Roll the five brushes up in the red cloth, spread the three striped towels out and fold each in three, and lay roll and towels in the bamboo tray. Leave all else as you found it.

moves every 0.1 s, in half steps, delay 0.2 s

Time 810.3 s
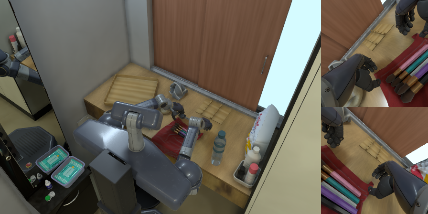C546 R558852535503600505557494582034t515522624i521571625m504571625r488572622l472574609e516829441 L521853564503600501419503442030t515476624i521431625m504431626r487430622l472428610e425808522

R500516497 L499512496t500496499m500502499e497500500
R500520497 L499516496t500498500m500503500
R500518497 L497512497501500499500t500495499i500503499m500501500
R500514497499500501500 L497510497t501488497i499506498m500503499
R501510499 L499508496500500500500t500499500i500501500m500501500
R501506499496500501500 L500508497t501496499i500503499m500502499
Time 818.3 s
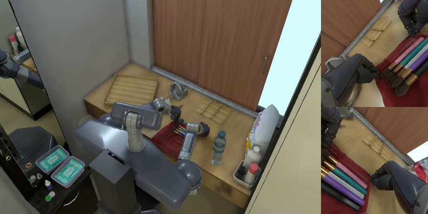C546 R555858531504600506557493582000t516552622i523551626m504548626r488547621l472549609e515832435 L518858562504600502419504442000t514454624i523449626m505450625r487453622l473451609e421811519

hold
hold
hold
hold
hold
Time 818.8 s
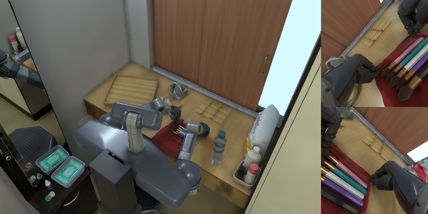C546 R555858531504600506557493582000t516552622i523551626m504548626r488547621l472549609e515832435 L518858562504600502419504442000t514454624i523449626m505450625r487453622l473451609e421811519

hold
R501496499 L503496500
R503494500 L503492500
R504490502 L504490502
R504488502 L504488502
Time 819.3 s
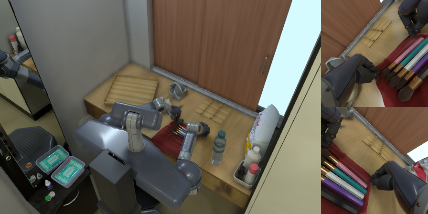C546 R555858531504600505557493582000t516552622i523551626m504548626r488547621l472549609e515832436 L518858562503600502419504442000t514454624i523449626m505450625r487453622l473451609e421811519

R504488502 L503488500
R501490501 L501490501
R501490501 L501490501
R503490500 L503490500t501495498i498505498m500501499r500496500l500496500
R503494500
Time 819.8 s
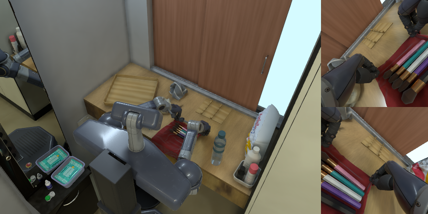C546 R556855532504600505557493582000t516552622i523551626m504548626r488547621l472549609e516831437 L519855563504600502419504442000t514454624i523449626m505450625r487453622l473451609e422810520

Lt500498499i498503499m499500500
Lt500500499i499502499
L499498499
hold
Lt500497499i500503499
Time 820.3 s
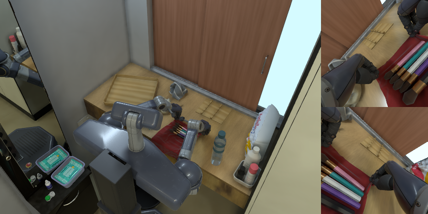C546 R556854533504600506557493582000t516552622i523551626m504548626r488547621l472549609e516831438 L519855563504600502419504442000t514457624i521448626m504450625r487449622l473448609e422809520

hold
hold
hold
hold
hold
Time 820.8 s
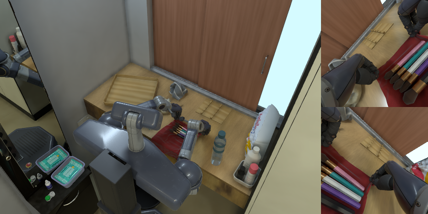C546 R556855533504600506557493582000t516552622i523551626m504548626r488547621l472549609e516831438 L519855563504600502419504442000t514457624i522448626m504450625r487449622l473448609e422809520

Lm501501500
hold
hold
hold
hold
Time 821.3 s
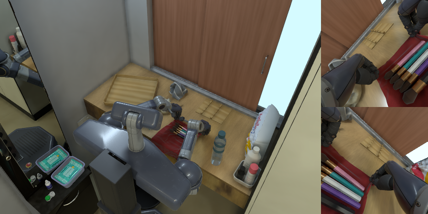C546 R556855533504600506557493582000t516552622i523551626m504548626r488547621l472549609e516831438 L519855563504600502419504442000t514457624i522448626m504450625r487449622l473448609e422809520

hold
hold
hold
hold
hold
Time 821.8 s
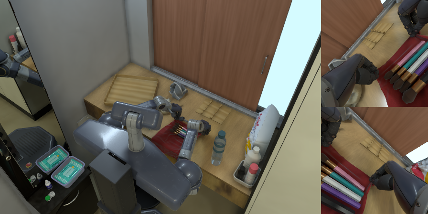C546 R556855533504600506557493582000t516552622i523551626m504548626r488547621l472549609e516831438 L519855563504600502419504442000t514457624i522448626m504450625r487449622l473448609e422809520

hold
hold
hold
hold
hold
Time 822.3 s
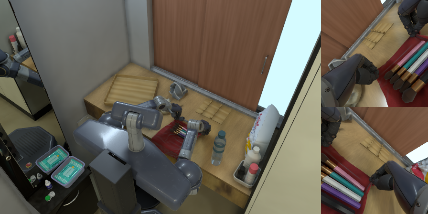C546 R556855533504600506557493582000t516552622i523551626m504548626r488547621l472549609e516831438 L519855563504600502419504442000t514457624i522448626m504450625r487449622l473448609e422809520

hold
Lm499500499
hold
hold
Lt500497498m500501500
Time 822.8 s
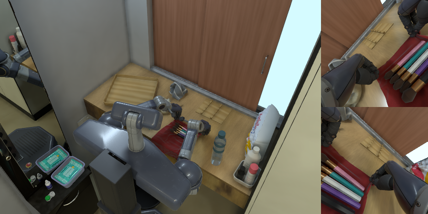C546 R556855533504600506557493582000t516552622i523551626m504548626r488547621l472549609e516831438 L519855563504600502419504442000t514457624i522448626m504450625r487449622l473448609e422809520

R502496496501500501500 L501496499499502499500t500499499i500501500m500499500r500498500l499498501
R502494493506500503500 L504492502496506498500t500508500i501492501m500492501r500492500l499492501
R502492490507500505500 L504488504492508497500t500517501i501485501m500487501r500484501l499486501
R502492490507500505500 L504486504492510497500t500519501i500483501m501487500r501488500l500484500
R502492490507502505500 L504486504492510497500i499486500m501488500r501492499
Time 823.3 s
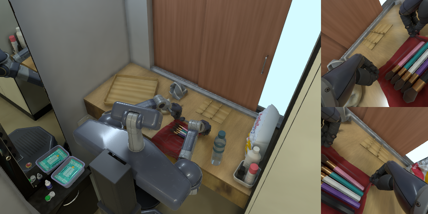C546 R556854532502600509557492582000t516552622i523551626m504548626r488547621l472549609e516832437 L520853564505600498417503445006t514463624i523442627m503443625r487442622l472440610e423808521

R502492490507502505500 L506486503492508497500i499495499m500492500r500494499l501494499
R500492492507500505500 L506486503492508497500m500495500e509484510
R502492490507500505500 L504486504492510497500t501500500l500499500
R502492490507500505500 L504486504492510497500i499501499l500499500
R502492490507502505500 L506488503492508497500
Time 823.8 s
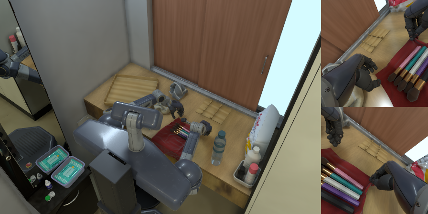C546 R557852530498599515558489580000t516552622i523551626m504548626r488547621l472549609e516833434 L521850565507599489412502453031t514477624i522430626m504431625r487431621l473429609e425805524

R502492490507502505500 L506488503492508497500
R502492490507500505500 L504486504492508497500
R500494492506500503500 L503488503493508498500
R500496494
hold
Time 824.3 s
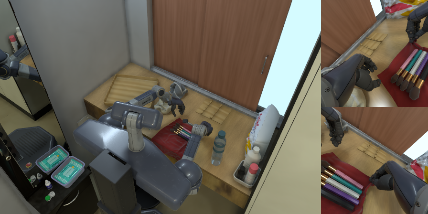C546 R557850529494598521559487579000t516552622i523551626m504548626r488547621l472549609e516835431 L522847567509598481408501460030t515476624i521431625m504431625r487430621l472428609e429803525

hold
R500498497506500495500 L515498489498494507500t500504500i500495500m500495500r500495500l500496500
R499498496512500489500 L526500481494490514500t500505500l500495500
R498498491513500491500 L532500479492490518500t500504500
R496498493513502491500 L532500479491490519500
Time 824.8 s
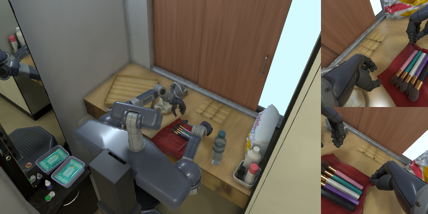C546 R557850529498597525559481579000t516552622i523551626m504548626r488547621l472549609e515836428 L525847565505598478410495457037t515479624i521427625m504427625r487427621l472425609e432801526

R496498496513502488500 L531498480492488518500
R497498494513500488500 L531498480492488518500
R496498493512500489500 L529500479492490518500
R496498493512500489500 L529500479492490518500e556472503
R497498494515500489500 L531500480491490517500e557472497
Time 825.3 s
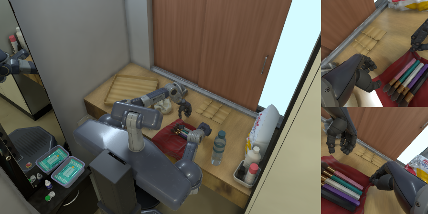C546 R556849528508593536557466575000t516552622i523551626m504548626r488547621l472549609e515839419 L533847560490595470417475449040t515480624i521426625m504426625r487425621l472423609e446794529

R497498494515500489500 L529498482491490517500
R495498494512500489500 L528502480492490518500
R496498493510500491500 L527506479494490517500
R497498494507500493500 L522508480497494508500
L515512481500498503500
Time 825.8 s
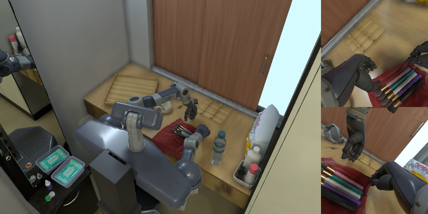C546 R556849527517587547552452570000t516552622i523551626m504548626r488547621l472549609e515842412 L541848554478589460428458445040t515480624i521426625m504426625r487425621l472423609e462788526

L512516481
L511518479
L507518481
L504514480
L498510477
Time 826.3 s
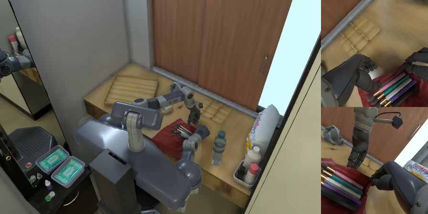C546 R556849527518586548552450569000t516552622i523551626m504548626r488547621l472549609e515842411 L544852550477589460429457444040t515480624i521426625m504426625r487425621l472423609e465790525

L493506477
L487502480
L484500479
L483498481
L482498486e480500507
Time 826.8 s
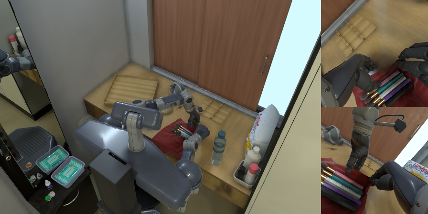C546 R556849527518586548552450570000t516552622i523551626m504548626r488547621l472549609e515842411 L542855544478589460429457444040t515480624i521426625m504426625r487425621l472423609e460793525

L482498495
L483498502
L480500507
L480500513
L480498513
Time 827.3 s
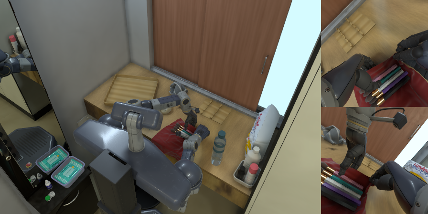C546 R556849527518586548552450570000t516552622i523551626m504548626r488547621l472549609e515842411 L537855544478589460429457444040t515480624i521426625m504426625r487425621l472423609e455794527

L480498513
L480498513
L481498515
L481500515
L481500512
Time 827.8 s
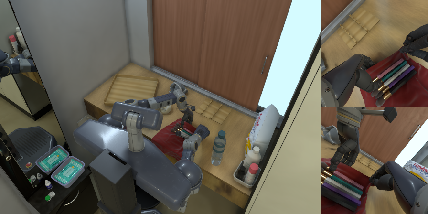C546 R556849527518586548552450570000t516552622i523551626m504548626r488547621l472549609e515842411 L532855548478589460429457444040t515480624i521426625m504426625r487425621l472423609e451794528

L487498506
hold
hold
hold
L494498503
L488498508
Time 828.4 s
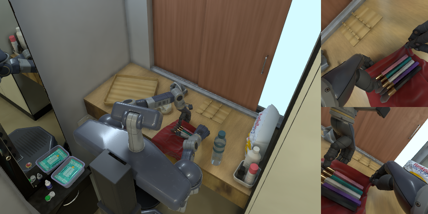C546 R556849527518586548552450570000t516552622i523551626m504548626r488547621l472549609e515842411 L529855550478589460429457444040t515480624i521426625m504426625r487425621l472423609e449795528

L487498512
L487498512
L485498511e496492504
L485498511
L488496511
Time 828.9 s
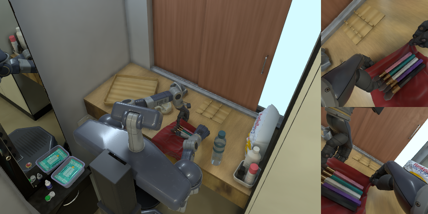C546 R556849527518586548552450569000t516552622i523551626m504548626r488547621l472549609e515842411 L526855554478589460429457444040t515480624i521426625m504426625r487425621l472423609e447794529

L491494508
L491494508
L493494507t500498500r500503500l500503500
L496496504501500499500t501493499i500503500m500501500r500506500l500506500
L501500501503500497500t500496500m500503500r500503500l500503500
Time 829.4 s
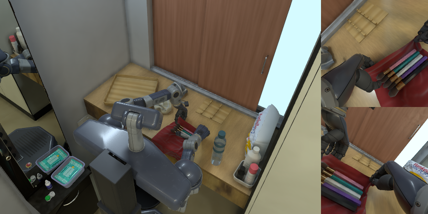C546 R556849527518586548552450570000t516552622i523551626m504548626r488547621l472549609e515842411 L523854557478589460429457444039t515480624i521426625m504426625r487426621l472424609e445793529

L503502500503500497500t500496500i500502500m500501500r500503500l500503500
L504502499504500496500t500492498i500504499m500503499r500503500l500503500
Lt500497500i500504500m500505500
L503502500504500499500t500498500r500505500l500505500
L503502500506502497500i500503501m500504501
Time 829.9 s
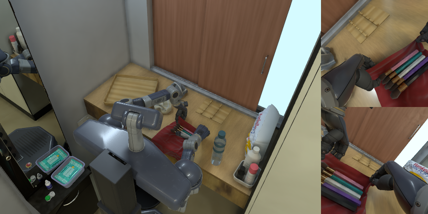C546 R556849527518586548552450570000t516552622i523551626m504548626r488547621l472549609e515842411 L524854558480590462428460443026t515471623i521431625m504430625r487432621l472430609e444794529

L504502499504502496500t500498501i500504500m500505500r500505500l500505500
L503500500504500496500i500505500m500505500
L503500500t500497501i500505500m500505500r500505500l500505500
L503500500503500497500t500495500i500505500m500505500r500505500l500505500
L503500500504500496500t500495500i500505500m500505500r500505500l500505500
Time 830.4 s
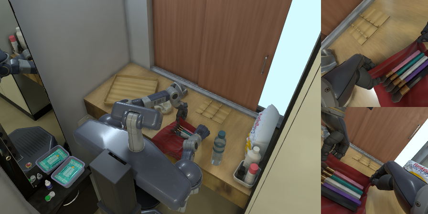C546 R556849527518586548552450570000t516552622i523551626m504548626r488547621l472549609e515842411 L525855559482592466427465442018t515470625i521437625m504437625r487438621l472436609e443795529

L503500500504500496500t500494500i500505500m500505500r500505500l500505500
L503500500503500497500t500495500i500505500m500505500r500505500l500505500
L503500500503500497500t500494500i500506500m500505500r500505500l500505500
L504500499504500499500t500494500i500506500m500505500r500505500l501505500
Lt500494500i500506500m500505500r500505500l501505500
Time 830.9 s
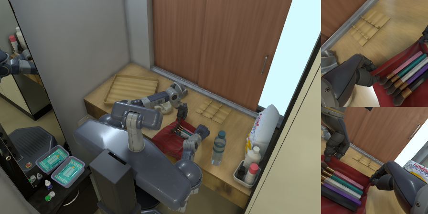C546 R556849527518586548552450570000t516552622i523551626m504548626r488547621l472549609e515842411 L526856559485594469426469441003t515462625i521445626m504445626r487446622l472444609e442796528

Lt500493500i500506499m500506500r500505500l500505500
L499498499t500493499i500507498m500506500l500504500
Lt501490497i500508498m500503499
Lt502479493i499513495m500506497
Lt503471489i498517493m501508496
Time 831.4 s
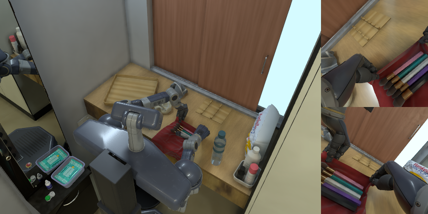C546 R556849527518586548552450570000t516552622i523551626m504548626r488547621l472549609e515842411 L526856560485594470426469441000t515460626i522448626m504451627r487453622l472451609e442796528

Lm501508496
hold
hold
hold
hold
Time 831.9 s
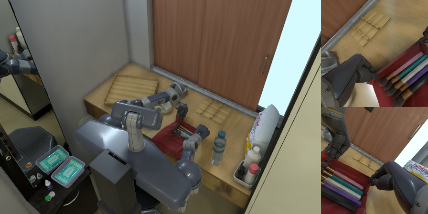C546 R555849527518586548552450570000t516552622i523551626m504548626r488547621l472549609e515842411 L526856559485594470426469441000t514459626i516447626m504451626r487453622l472451609e442796528

hold
hold
hold
hold
hold
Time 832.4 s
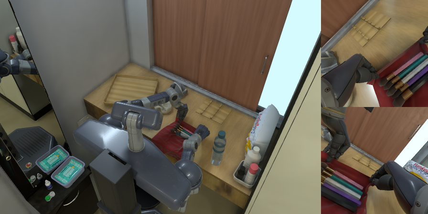C546 R556849527518586548552450570000t516552622i523551626m504548626r488547621l472549609e515842411 L526856559485594470426469441000t514459626i517447626m504452626r487453622l472451609e442796528

hold
hold
hold
hold
hold
hold
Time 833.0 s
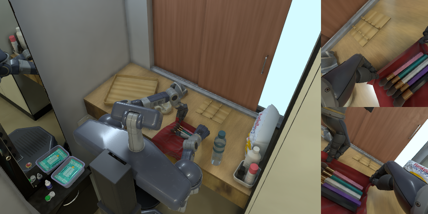C546 R556849527518586548552450570000t516552622i523551626m504548626r488547621l472549609e515842411 L526856559485594470426469441000t514459626i517447626m504452626r487453622l472451609e442796528

hold
hold
hold
hold
hold
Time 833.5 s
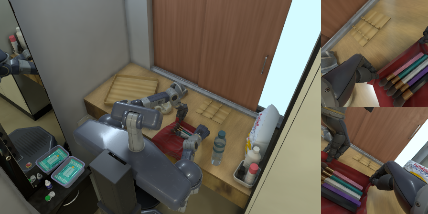C546 R556849527518586548552450570000t516552622i523551626m504548626r488547621l472549609e515842411 L526856559485594470426469441000t514459626i517447626m504452626r487453622l472451609e442796528

hold
hold
hold
hold
hold
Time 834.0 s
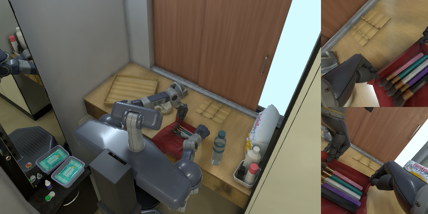C546 R556849527518586548552450570000t516552622i523551626m504548626r488547621l472549609e515842411 L526856559485594470426469441000t514459626i517447626m504452626r487453622l472451609e442796528

hold
hold
hold
hold
hold
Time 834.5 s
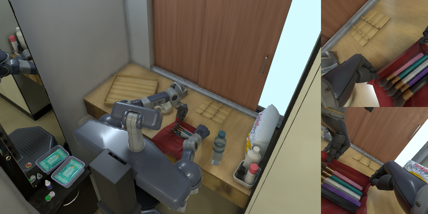C546 R556849527518586548552450570000t516552622i523551626m504548626r488547621l472549609e515842411 L526856559485594470426469441000t514459626i517447626m504452626r487453622l472451609e442796528

hold
hold
hold
hold
hold
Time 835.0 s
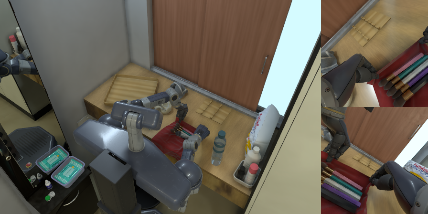C546 R556849527518586548552450570000t516552622i523551626m504548626r488547621l472549609e515842411 L526856559485594470426469441000t514459626i517447626m504452626r487453622l472451609e442796528

hold
hold
hold
hold
hold
